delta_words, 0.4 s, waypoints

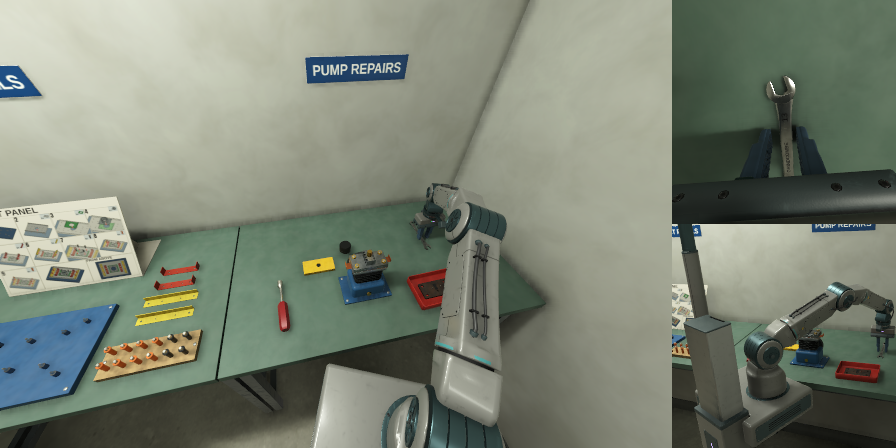R 379 704 679, 0 100 0, -98 0 -21, 26. Base. Head 11 43. Camera 724, 0 68 73, 100 0 0

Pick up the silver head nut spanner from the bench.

R down 10 near 1 tipaway 0 B500500500 E499500
